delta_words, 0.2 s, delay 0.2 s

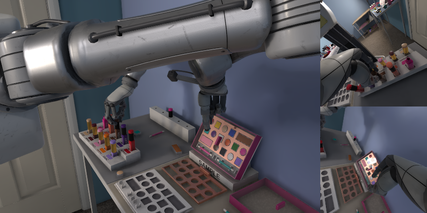R 127 363 727, 0 100 -1, 37 1 93, 14, tips 15 30 134, 16 72 136, 7 47 80, -11 43 71. L -188 497 1033, 1 100 0, 76 0 65, 11, tips 16 -36 134, 26 -63 136, 7 -64 135, -11 -44 70. Camera 614, -1 39 92, 100 3 0

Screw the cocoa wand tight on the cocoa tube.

R right 1 near 1 tipaway 0 close 1t500500500i500499500m500500500r500500500 L right 1 near 2 tipaway 1 cw 51 close 11t501484495i498509497m500507497r500500496
